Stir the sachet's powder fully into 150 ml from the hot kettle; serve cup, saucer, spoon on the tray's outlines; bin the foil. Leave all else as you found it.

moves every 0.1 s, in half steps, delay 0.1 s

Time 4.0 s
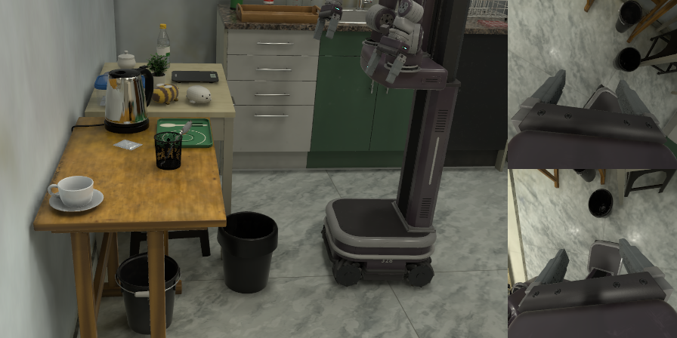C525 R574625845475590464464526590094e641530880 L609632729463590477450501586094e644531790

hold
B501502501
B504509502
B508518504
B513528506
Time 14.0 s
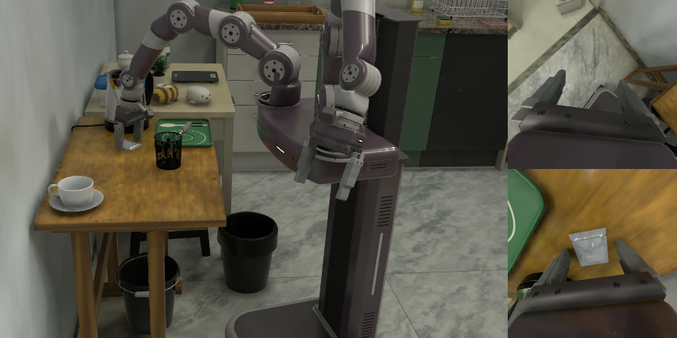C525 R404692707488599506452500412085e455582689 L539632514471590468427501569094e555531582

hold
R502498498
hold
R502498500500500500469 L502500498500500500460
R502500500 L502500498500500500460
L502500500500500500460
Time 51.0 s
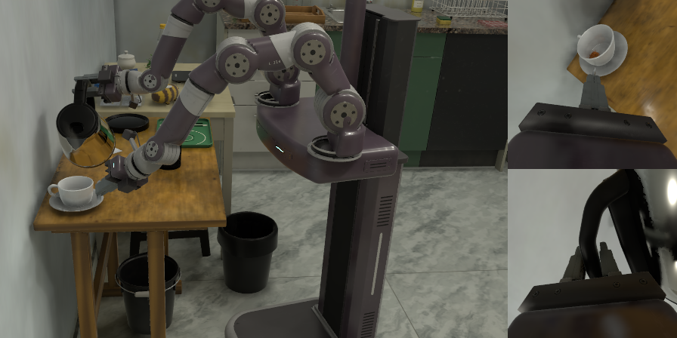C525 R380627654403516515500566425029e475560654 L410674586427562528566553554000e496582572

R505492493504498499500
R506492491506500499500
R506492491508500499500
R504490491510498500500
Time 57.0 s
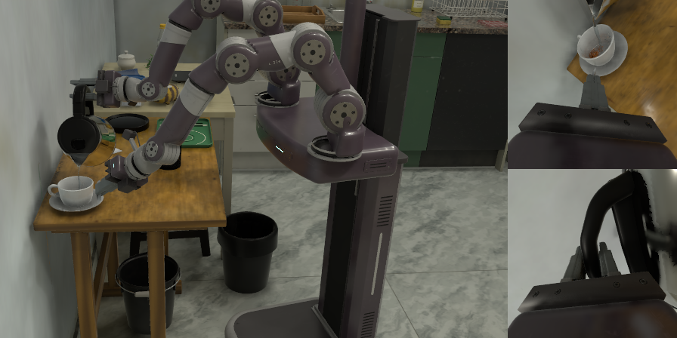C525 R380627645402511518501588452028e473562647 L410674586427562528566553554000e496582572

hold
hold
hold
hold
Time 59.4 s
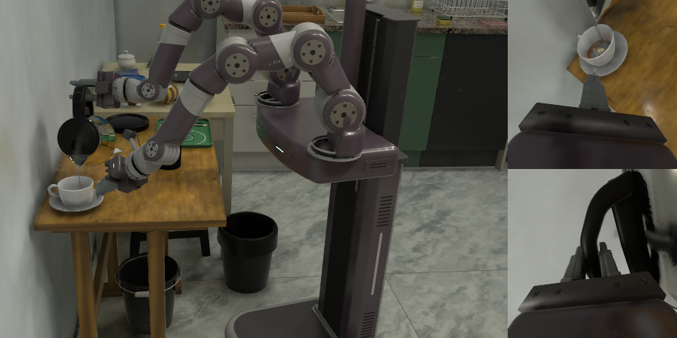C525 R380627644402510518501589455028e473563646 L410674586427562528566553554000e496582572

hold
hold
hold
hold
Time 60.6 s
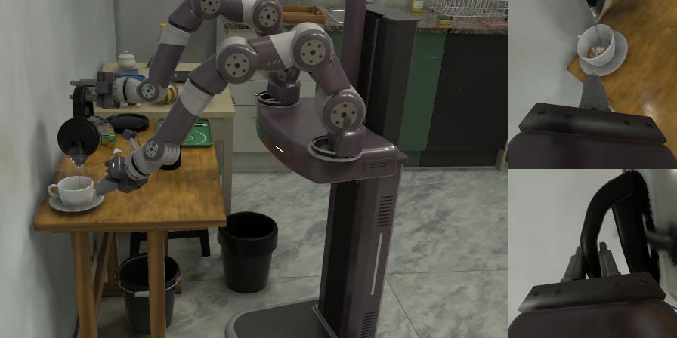C525 R381627644402510518501589455028e473563646 L410674586427562528566553554000e496582572

R502492498500500500500
hold
hold
hold
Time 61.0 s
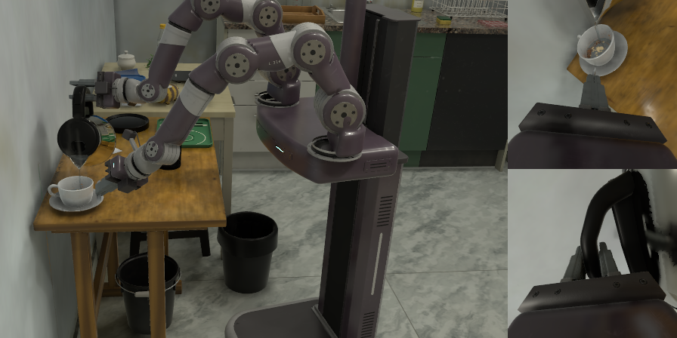C525 R380627644402510518501590456028e473563646 L410674586427562528566553554000e496582572

hold
hold
hold
hold
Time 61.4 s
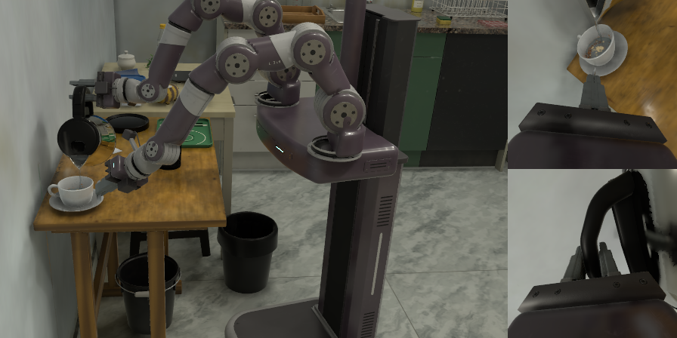C525 R380627644402510518501590456028e473563646 L410674586427562528566553554000e496582572

hold
hold
hold
hold
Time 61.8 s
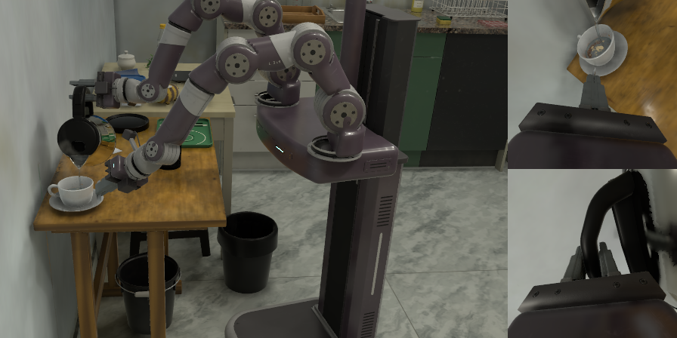C525 R380627644402510518501590456028e473563646 L410674586427562528566553554000e496582572

R505492497500500500500
R505490495502500500500
hold
hold
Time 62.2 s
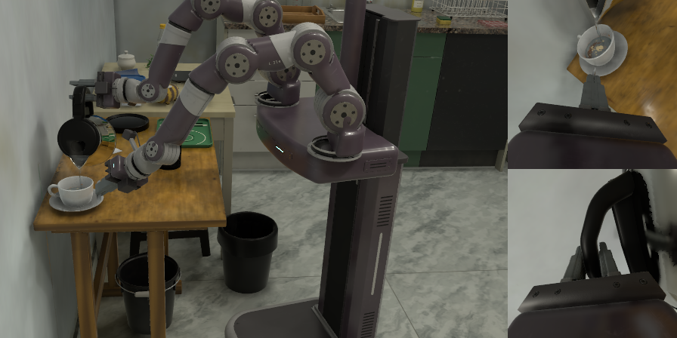C525 R381627643402510518501590457028e473562646 L410674586427562528566553554000e496582572

hold
hold
hold
hold
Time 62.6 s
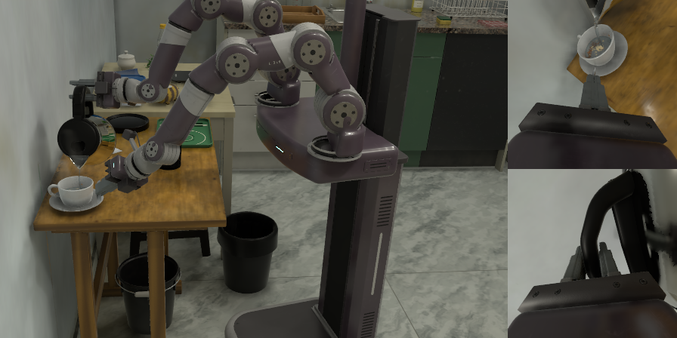C525 R381627643402510518501590457028e473562646 L410674586427562528566553554000e496582572

hold
hold
hold
hold
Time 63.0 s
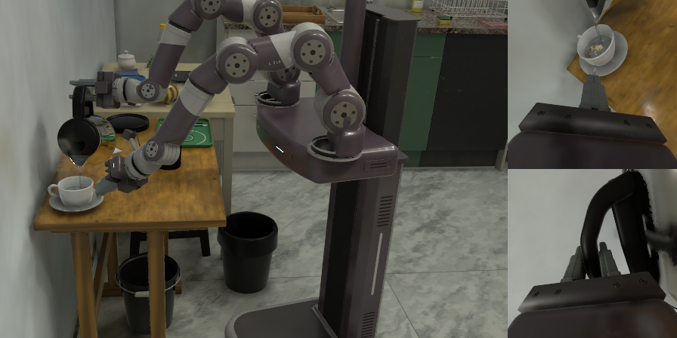C525 R381627643402510518501590457028e473562646 L410674586427562528566553554000e496582572

hold
R503492496500500500500
R503490496502500500500
R505490497
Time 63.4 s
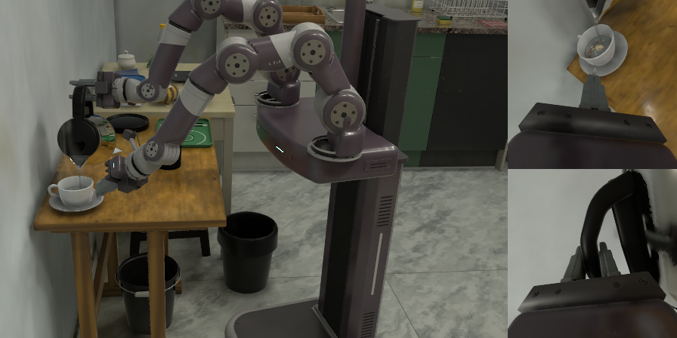C525 R380627643402510518501590457028e473562646 L410674586427562528566553554000e496582572

hold
hold
hold
hold
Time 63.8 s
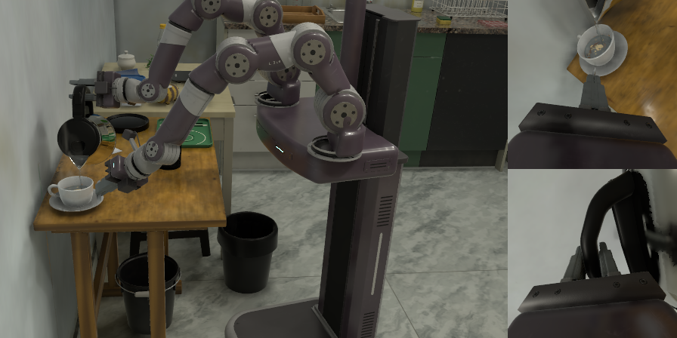C525 R381626643402509518501591457028e474562646 L410674586427562528566553554000e496582572

hold
hold
hold
hold
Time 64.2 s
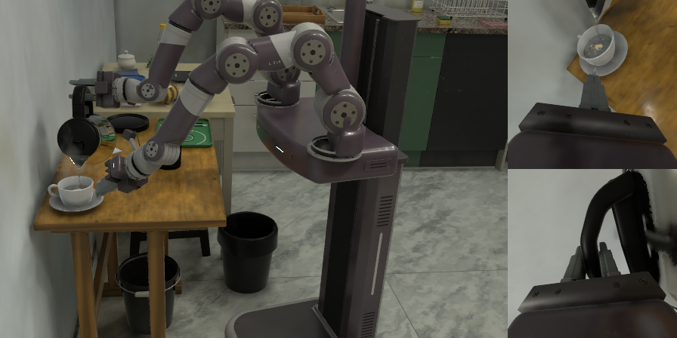C525 R381626643402509518501591457028e474562646 L410674586427562528566553554000e496582572

hold
hold
R502492498
R503492496502500500500
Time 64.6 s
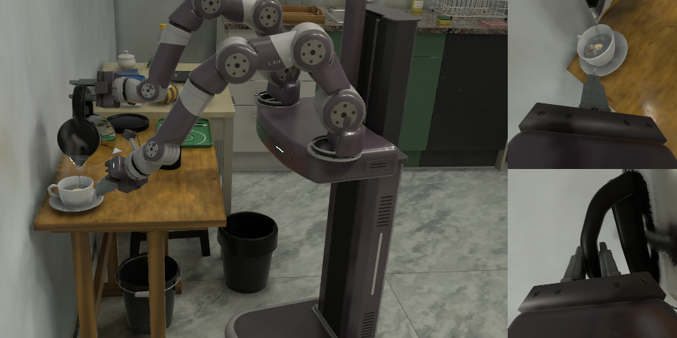C525 R381626643402509518501591457028e474562646 L410674586427562528566553554000e496582572

R505492497
hold
R504492499
hold
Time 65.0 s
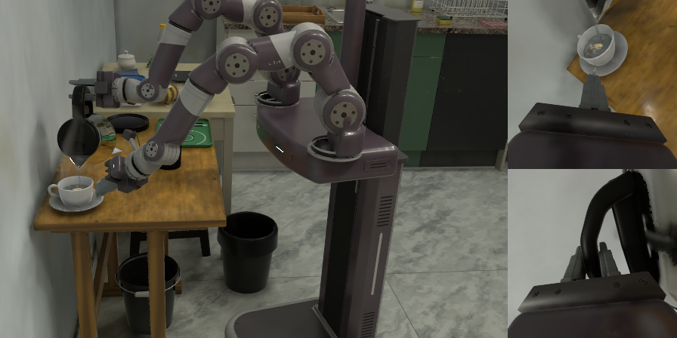C525 R381626642402509518501591458028e474562645 L410674586427562528566553554000e496582572

hold
hold
hold
R504492499
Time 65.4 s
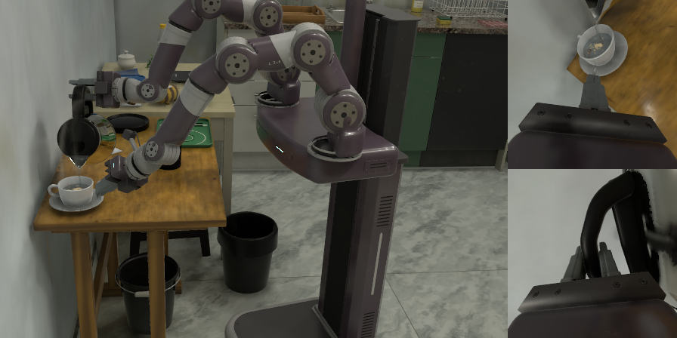C525 R381626642402509518501591458028e474562645 L410674586427562528566553554000e496582572

hold
hold
hold
hold
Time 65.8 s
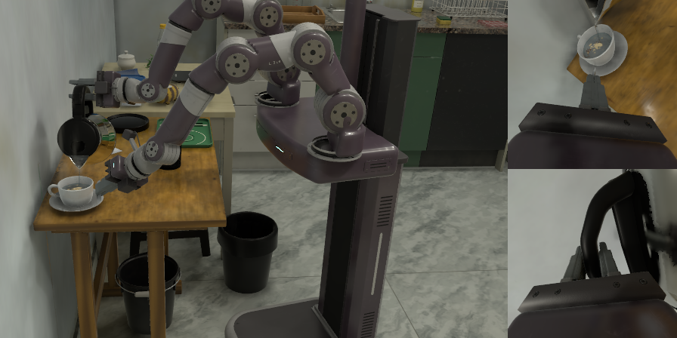C525 R381626642402509518501591458028e474562645 L410674586427562528566553554000e496582572

hold
hold
hold
R505492497
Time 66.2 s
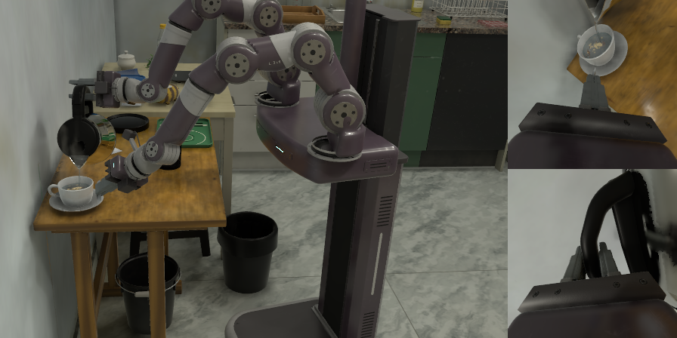C525 R381626642402509518501591458028e474562645 L410674586427562528566553554000e496582572

hold
hold
hold
R504494499502500500500
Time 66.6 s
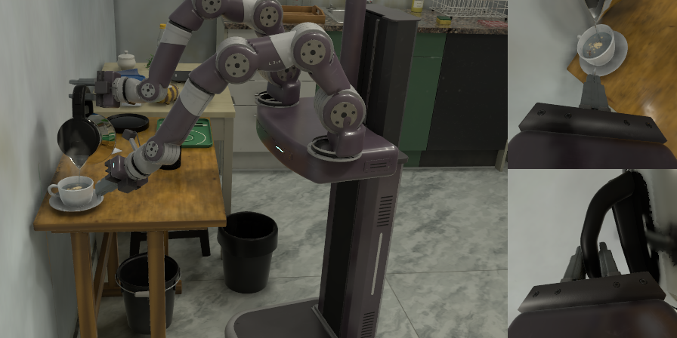C525 R381626642402509518501591458028e474562645 L410674586427562528566553554000e496582572

hold
hold
hold
hold
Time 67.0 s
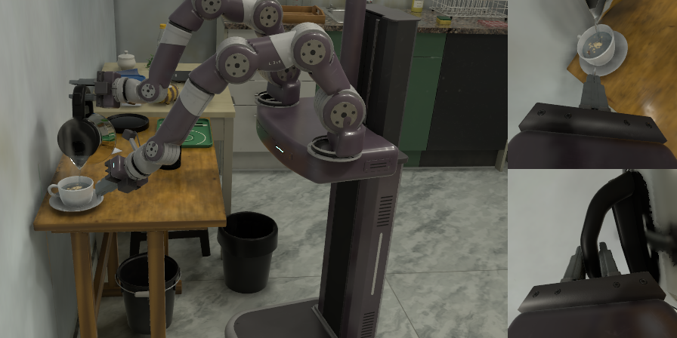C525 R381626642402509518501591459028e474562645 L410674586427562528566553554000e496582572

R502492498
R504494503498500500500
R503498517486500499500
R504502535476500500500
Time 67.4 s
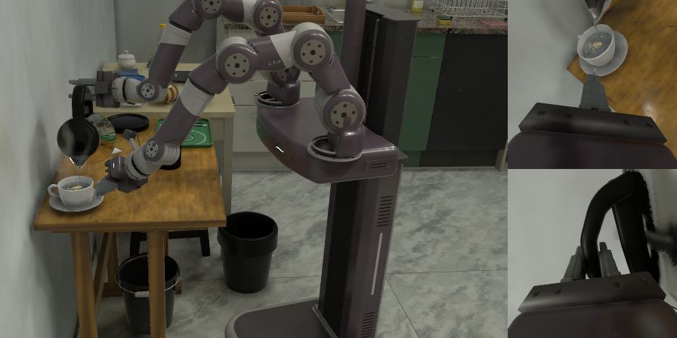C525 R381626642402509518501591459028e474562645 L410674586427562528566553554000e496582572

R502502543472502499500
R503500541472502497500
R503502537470500498500
R504504535468500498500
